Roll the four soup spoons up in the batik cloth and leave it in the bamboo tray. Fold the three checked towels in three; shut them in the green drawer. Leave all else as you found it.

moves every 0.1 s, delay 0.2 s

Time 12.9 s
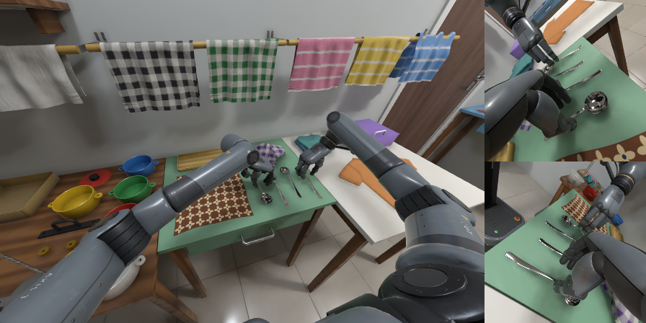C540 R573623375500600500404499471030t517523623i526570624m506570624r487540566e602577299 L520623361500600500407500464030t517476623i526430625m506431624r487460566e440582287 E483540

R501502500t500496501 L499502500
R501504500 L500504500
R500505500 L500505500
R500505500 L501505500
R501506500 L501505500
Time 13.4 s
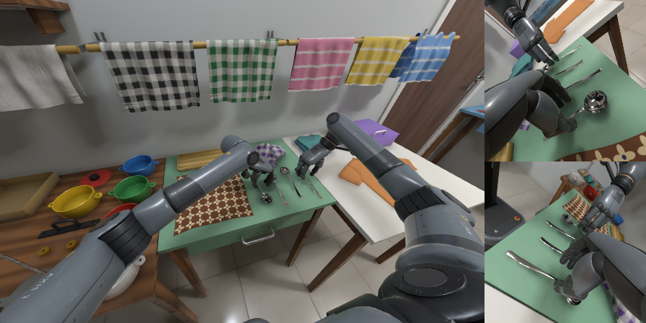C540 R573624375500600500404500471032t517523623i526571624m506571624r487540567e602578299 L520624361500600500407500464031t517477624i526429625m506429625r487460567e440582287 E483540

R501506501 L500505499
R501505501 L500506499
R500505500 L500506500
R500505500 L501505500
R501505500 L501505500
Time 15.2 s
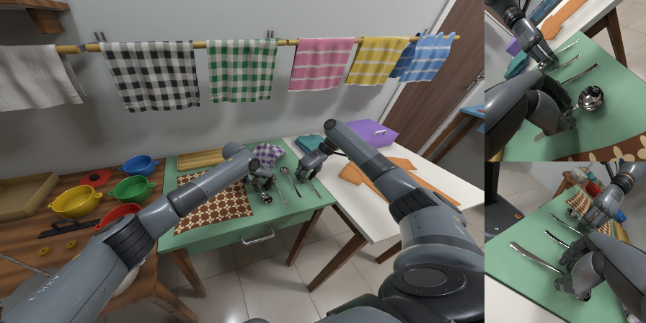C540 R574631376500600500404500471023t517527623i525568624m506567624r487540567e600580299 L521631361500600500407500464023t517473624i525433625m506434625r487460567e442585286 E483540

Rt500504500i500496500m500495500 Lt500496500i500505500m500505500
Rt500504500i500496500m500495500 Lt500496500i500505500m500505500
Rt500504500i500496500m500495500 Lt499496500i500505500m500505500
Rt500504500i500495500m500495500 Lt499496500i500505500m500505500
Rt500504500i500495500m500495500 Lt500496500i500505500m500505500
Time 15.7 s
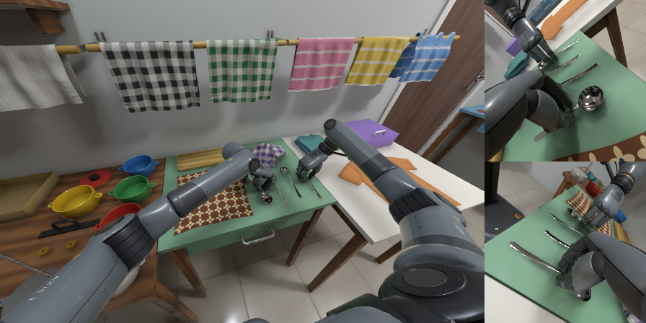C540 R574631376500600500404500471011t517533624i525562625m506559625r487540567e600580299 L521631361500600500407500464009t517466624i525441625m506441625r487460567e442585286 E483540

Rt500504500i500495500m500495500 Lt500495500i499505500m500505500
Rt500504500i500495500m500496500 Lt501495499i500502499m500502499
Rt500505500i500495500m500499500 Lt501490496i500504498m500504497r500500497
Rt500504498i500498499m500498498 Lt502484493i500506496m500506495
Rt501509496i500496498m500495497r500500497 Lt501486494i499507497m500506496r500500497
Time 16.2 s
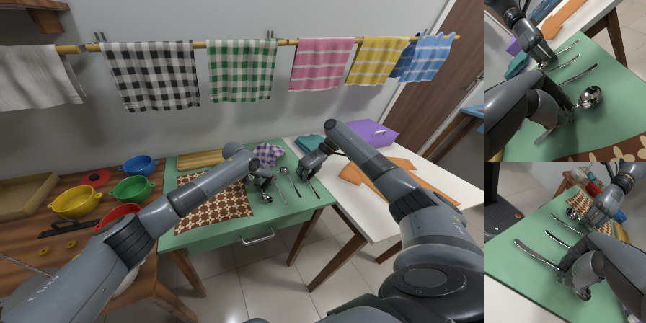C540 R574631376500600500404500471000t517538624i524555625m506552625r487540567e600580299 L521630361500600500407500464002t517464624i524445625m506446625r487460567e442585286 E483540

Rt502514494i500494497m500492496 Lt501489496i499506498m500505498r500500497
Rm500494497r500500497 Lr500500497
Rt501511496r500500497 Lt502491497r500500497
Rr500500497 Lr500500497
Rr500500497
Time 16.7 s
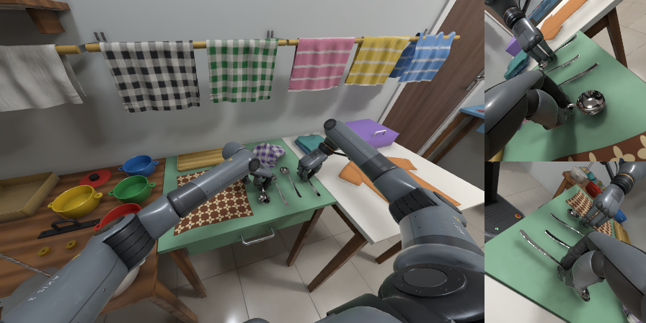C540 R574631376500600500404500471000t517543622i524553624m506549623r487540563e600580299 L521631361500600500407500464000t517457621i524447624m506450623r487460561e441585286 E483540

Rr500500497 Lr500499498
Rm500495498 Lr500499498
Ri500494498r500501498
R500498500r500501498 L500499499r500499499
R500496500 L500497499
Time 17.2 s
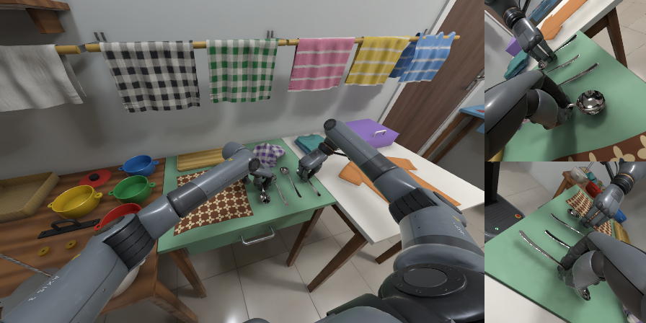C540 R574631376500600500404500471000t517543622i524553624m506549623r487540559e600580299 L521631361500600500407500464000t517457621i524447624m506450623r487459558e442585286 E483540

R500494500r500501499 L499494500r500499499
R500492499t501508497i500495498m500497498 L499491500
R500490499t501503499i500498499m500499499r500501499 L500491500
R500490500 L500491500t501496499i500504499m500501500
R500490500t500503499r500501500 L500491500t500499500i500502499m500500501
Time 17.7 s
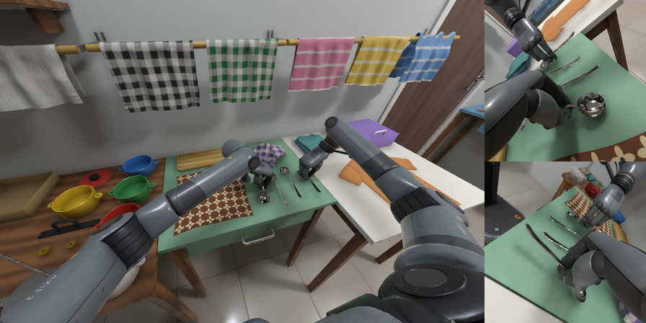C540 R574628376500600500404500471000t517543622i524553624m506549623r487542557e601579299 L521628361500600500407500464000t517456621i524447624m506450623r486457556e441584286 E483540

R500491500 L500491500
R500493500r500500501 L500492499r500500501
R500495500 L500494499m500501499
R500497500
hold
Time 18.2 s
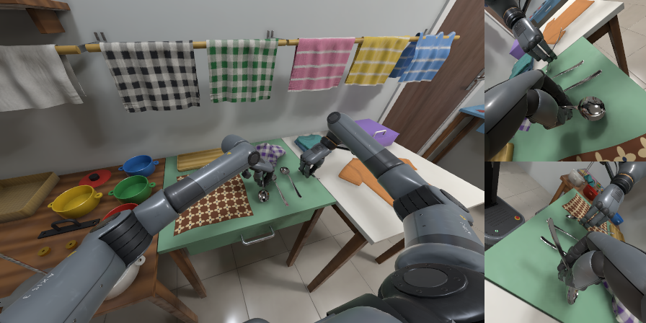C540 R574624376500600500404500472000t517542622i524554624m506550623r486543557e602578299 L521623361500600500407500464000t517458622i524447624m506449624r486457557e440582287 E483540

hold
R499501499
R499503499
R500506500
R500509500
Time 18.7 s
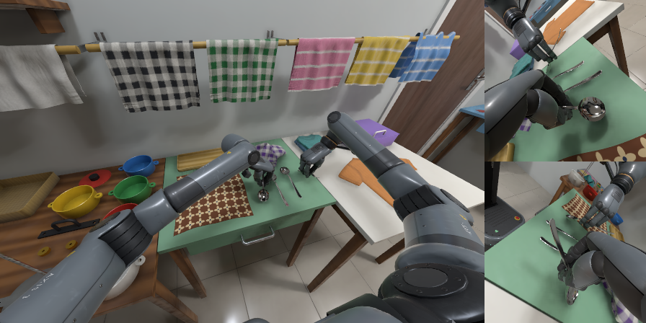C540 R574623376500600500404500472000t517542622i524554624m506550623r486543557e602577299 L521623361500600500407500464000t517458622i524447624m506449623r486457557e440582287 E483540

R500509500
R500509500
R500508500
R500508500
R500506500t501504499i500497499
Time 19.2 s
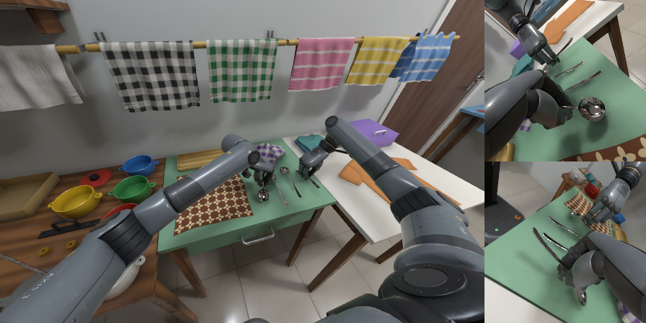C540 R574628376500600500404500471000t517542622i524554624m506550623r486543557e601579299 L521623361500600500407500464000t517458622i524447624m506449623r486457557e440582287 E483540

R500504499r500500499
Rt501505499m500498499
hold
Ri500496499
Rt501506498m500497499
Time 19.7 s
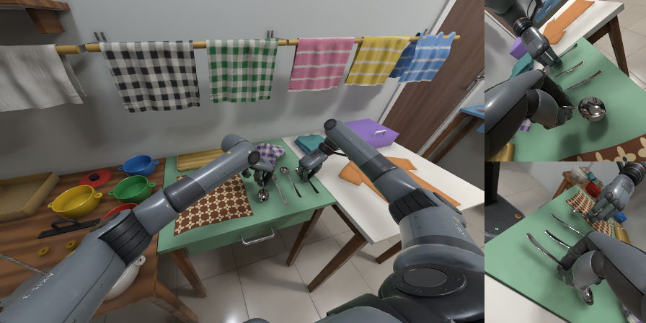C540 R574631376500600500404500471000t517543623i524554624m506550623r486543556e600580299 L521623361500600500407500464000t517458622i524447624m506449623r486457557e440582287 E483540

hold
Rt500500499i500500499m500502500r500499502
Rt500491501i501508500m500511501r500499505
Rt500485501i501512501m500514501r500498509
Rt500486501i501511501m500514501r500499508
hold
Rr500500502
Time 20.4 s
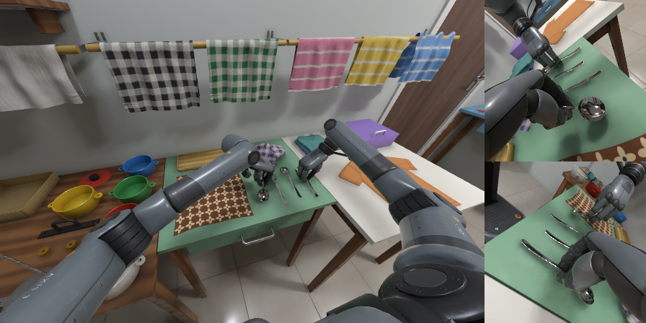C540 R574631376500600500404500471008t517535623i525561625m506559624r487541562e600580299 L521623361500600500407500464000t517458622i524447624m506449623r486457557e440582287 E483540

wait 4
R499500500
hold
R500500500
hold
R500500500501500500500
R500499499503501500500
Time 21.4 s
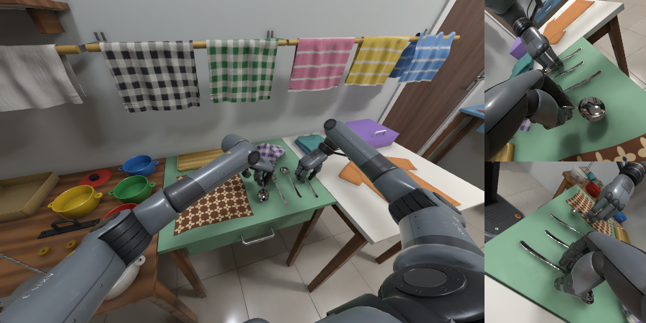C540 R574631376500600500404500471024t517527623i525567625m506567625r487540567e600580299 L521623361500600500407500464000t517458622i524447624m506449623r486457557e440582287 E483540

R500498498505502501500
R499498497508503503500
R499498496510504503500
R500497497509504502500
R500498498506503502500
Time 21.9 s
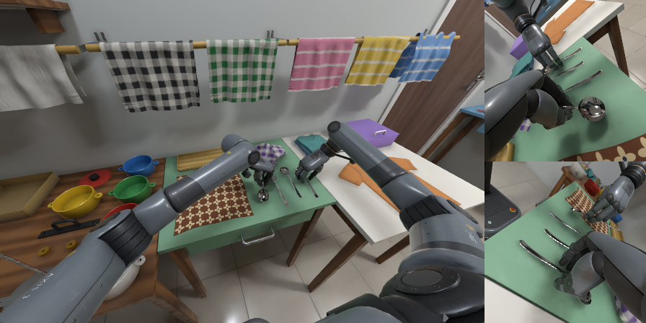C540 R574630375498600509403500475024t517527623i525567625m506567625r487540567e604581295 L521623361500600500407500464000t517458622i524447624m506449623r486457557e440582287 E483540

R499499499
hold
R500500500
hold
Rt500503500i500495500m500497500
Rt500505500i499493500m500495500
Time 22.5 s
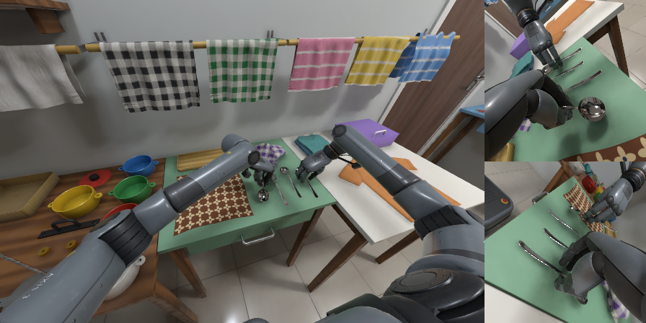C540 R573630375496599517402500478024t517527623i525567625m506567625r487540567e608581289 L521623361500600500407500464000t517458622i524447624m506449623r486457557e440582287 E483540

Ri499493499m500495500
Rt500504500i499493499m500494500
Rt500504500i499494500m500494500
Rt500504500m500494500
Rt500504500i500495500m500494500
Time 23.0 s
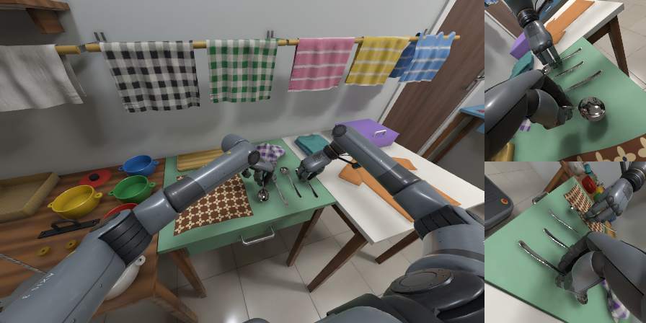C540 R573630375496599517402500478010t517532623i524557625m506560625r487540567e608581289 L521623361500600500407500464000t517458622i524447624m506449623r486457557e440582287 E483540

Rt500499500i500497500m500494500
Rt500504499i500496499m500499499
Rt501510497i500495498m500498498r500500497
Rt501515495i500494497m500497497
Rt501513496r500500497
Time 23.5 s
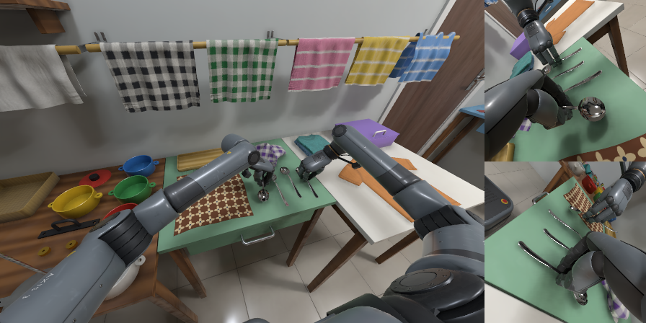C540 R573630375496599517402500478003t517534624i524553625m506554625r487540567e608581289 L521623361500600500407500464000t517458622i524447624m506449623r486457557e440582287 E483540

Rt502513496i499492497m500495498r500500497
Ri499491497r500500497
Rr500500497
hold
Rr500501497
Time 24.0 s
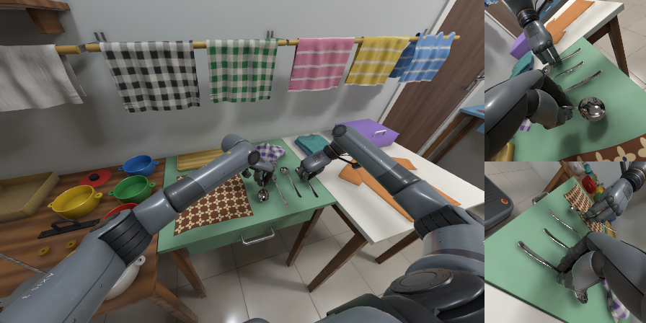C540 R573630375496599517402500478001t517536623i524554625m506554624r487540561e608581289 L521623361500600500407500464000t517458622i524447624m506449623r486457557e440582287 E483540

hold
R500499500
R500497500r500501498
R500494500
R500492500
R500492499
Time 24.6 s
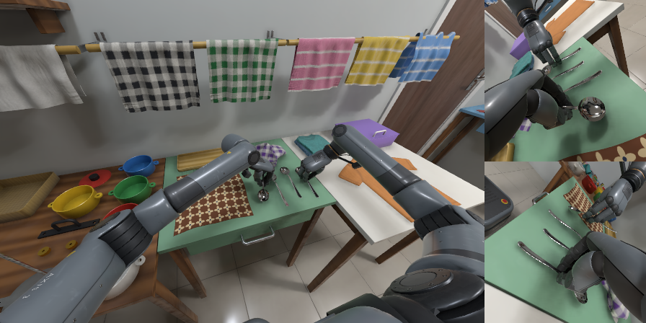C540 R573629375496599517402500478001t517536623i524554625m506554624r487542557e608581289 L521623361500600500407500464000t517458622i524447624m506449623r486457557e440582287 E483540

R500492499
R500492500t501509497m500497498r500501500
R500493500m500497499
R500495500m500498499
hold
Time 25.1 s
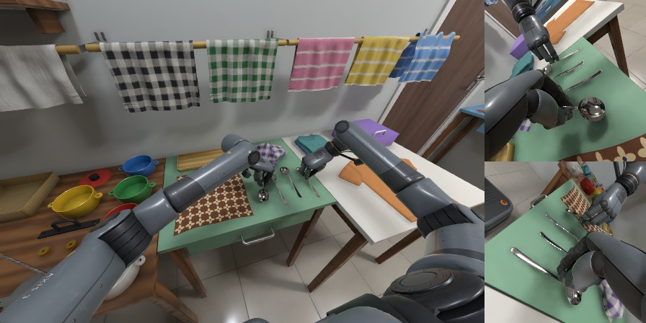C540 R573625375496599517402500478000t517541622i524551624m506550623r486543556e609580289 L521623361500600500407500464000t517458622i524447624m506449623r486457557e440582287 E483540

Rt501508497m500498499
hold
Rt501506498i500496498m500500499r500499501 L499497500500498500500
Rt501502500i500500499m500503501r500499505 L497494501500495500500
Rt500492502i501510501m500511502r500497507 L494491501500491500500
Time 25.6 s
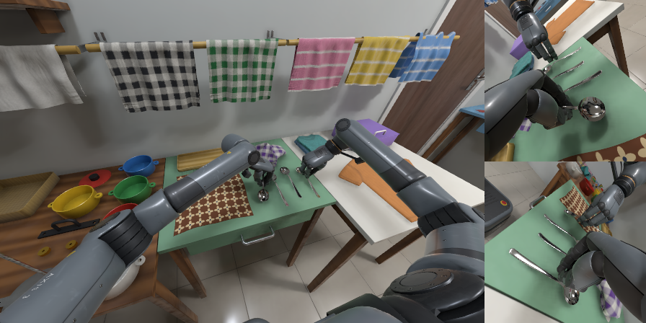C540 R573624375496599517402500478000t517541622i524551624m506549623r486543556e609579289 L521623361500600500407500464000t517458622i524447624m506449623r486457557e440582287 E483540

Rt500494502i501507501m500507502r500499506 L491488502500487500500
Rt500491501i501508500m500508501r500499505 L490488502500486500500t501497499
Rt500489500i501510500m500510500r500500504 L490490502500486499500t501495498i500504499m500502499
L489495503500485500500
Rm500506500r500500501 L488498503500485500500t500497499i500503499m500501500r500500499
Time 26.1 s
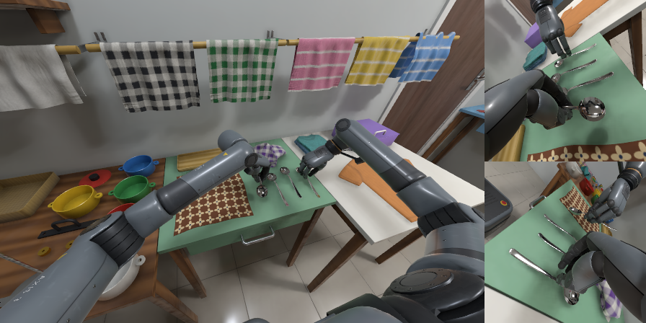C540 R573624375496599517402500478011t517533624i525561624m506560624r487540565e609579289 L517618362500600500416500446000t517458622i524447624m506449623r486457557e436583286 E483540

L487499503500486500500e490502497
L487500502500486500500e488500497
L486500502501486500500e490502497
L486500502500486500500t501497499r500500501e492504496
L485500503500485500500
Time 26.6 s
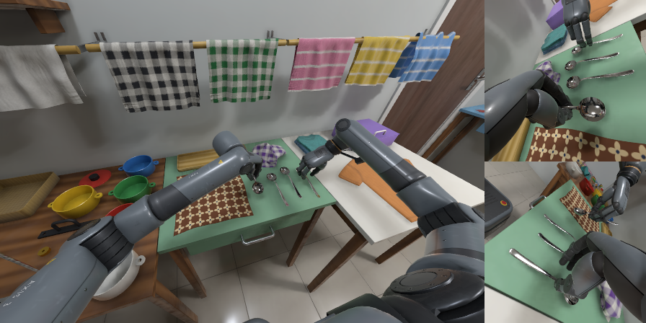C540 R573624375496599517402500478026t517526623i525568625m506568624r487540567e609579289 L510617364500600500434500425000t517458622i524447624m506449624r486457556e431584284 E483540

R500499500 L485500503500485500500
L485500502500486500500
L484499502500486500500
L484499503500486500500
L483500503500485500500
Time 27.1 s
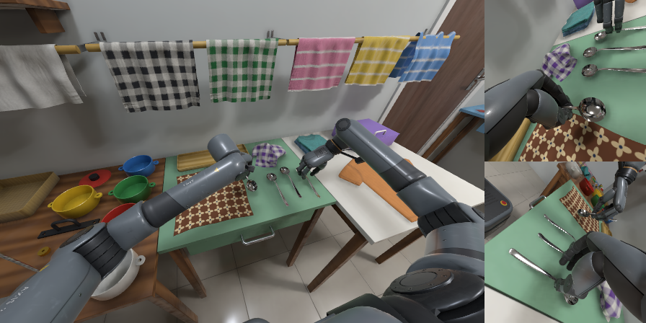C540 R573624375496599517402500478026t517525623i525568625m506568624r487540567e609579289 L502617365500600500457500410000t517458622i524447624m506449624r486457557e427587282 E483540

L483500502500485500500
L483500502500486500500
L483499502500486500500
L483499503500486500500
L483500503500486501500
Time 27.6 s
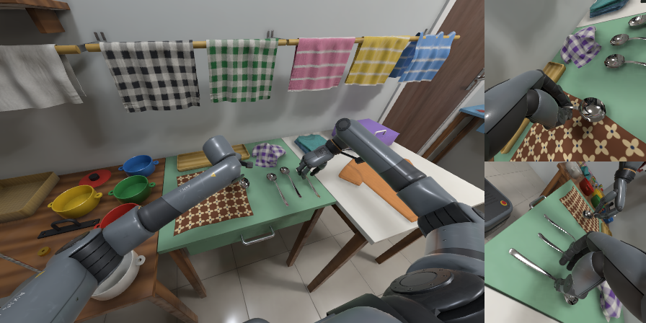C540 R573624375496599517402500478026t517525623i525568625m506568624r487540567e609579289 L492617366501600500483500401000t517458622i524447624m506449624r486457557e426589280 E483540

L483500503500485501500
L483499503500485500500
L483499503500486500500
L483500502500486500500
L483501502500485500500
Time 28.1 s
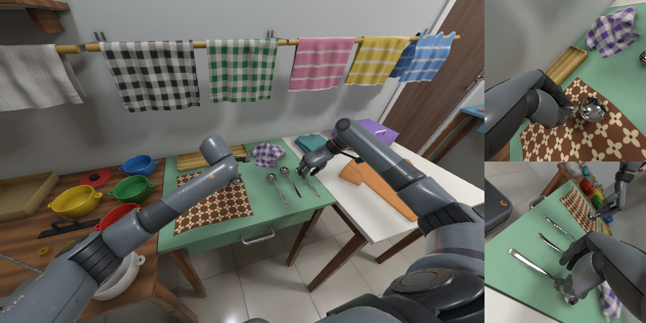C540 R573624375496599517402500478026t517525623i525568625m506568624r487540567e609579289 L483617368500600500511500401000t517458622i524447624m506449624r486457557e425590279 E483540

L483502503500485500500
L483505503500486500500e500499500
L483509503500487500500
L484512503500488501500
L488512502500490501500
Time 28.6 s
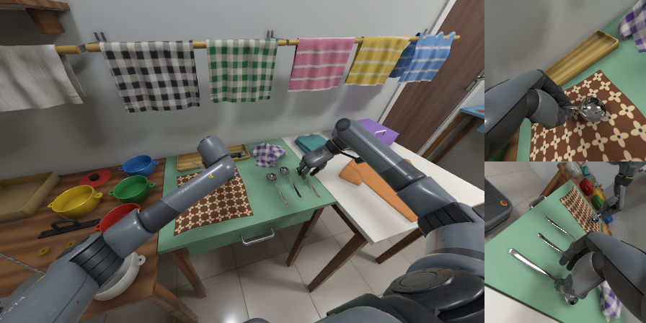C540 R573624375496599517402500478026t517525623i525568625m506568624r487540567e609579289 L473619370501600500537500407000t517458622i524447624m506449624r486457557e426591279 E483540

L492508502500493500500
L495504501501496500500
L498501500
hold
hold
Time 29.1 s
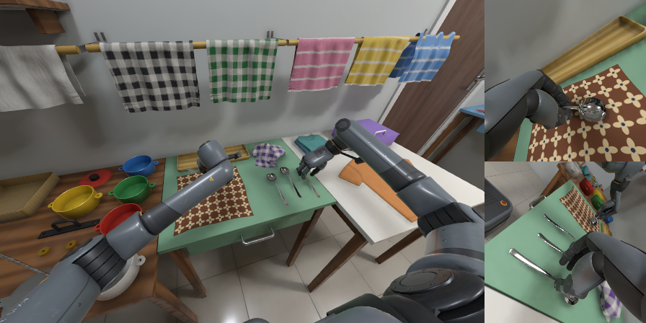C540 R573624375496599517402500478026t517525623i525568625m506568624r487540567e609579289 L469623371500600501550501413000t517458622i524447624m506449624r486457557e426593278 E483540

R500502500 L500501500
R500504500 L500503500
R501505500500499500500 L501506500
R501506500 L501507500
R501508501500498500500 L500508500
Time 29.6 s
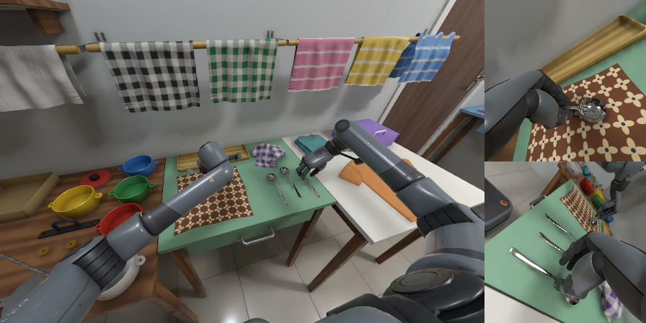C540 R574625375496599517402500478026t517525623i525568625m506568624r487540567e609580289 L469624371500600501550501413000t517458622i524447624m506449624r486457557e426593278 E483540

R501508501 L500508500
R501507500 L500508500
R501507500500499500500 L501507500
R501506500 L501505500
R500503500 L500503500
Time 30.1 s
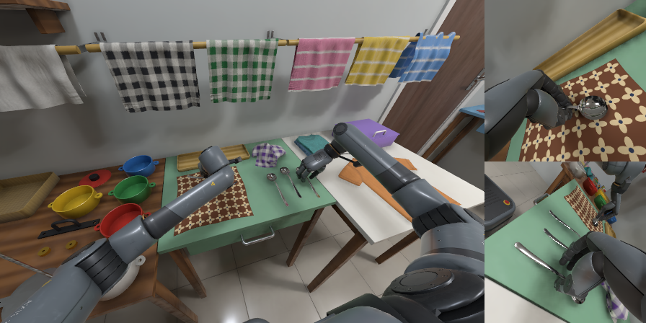C540 R574629375495599516403500476026t517525623i525568625m506568624r487540567e608581290 L469629371500600501550501413000t517458622i524447624m506449624r486457557e427594277 E483540

R500501500
L500500500
hold
hold
Rt500505500i499494500m500495500 Lt500499500i500501500m500499500r500500501
Lt500505501i500495501m500493501r500502504
